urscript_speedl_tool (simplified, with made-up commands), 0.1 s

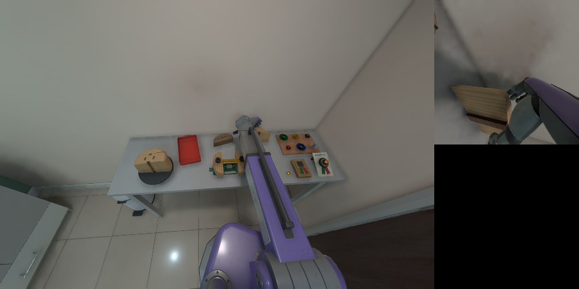R 263 694 660, 64 76 -5, 7 0 100, 80, tips 15 0 122, 21 95 122, 4 95 123, -13 95 120, -28 95 102. Base. Camera 789, 0 79 61, 100 0 0

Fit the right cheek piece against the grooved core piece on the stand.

speedl(in_tool([0.029, -0.001, 0.053, 0.00, 0.00, 0.00]), a=5)
rq_move(36)
set_thumb([0.000, 0.000, 0.000])
set_index([0.000, 0.000, 0.000])
set_middle([0.000, 0.000, 0.000])
set_ring([0.000, 0.000, 0.000])
set_little([0.000, 0.000, 0.000])
set_base([0.000, 0.000, 0.00])
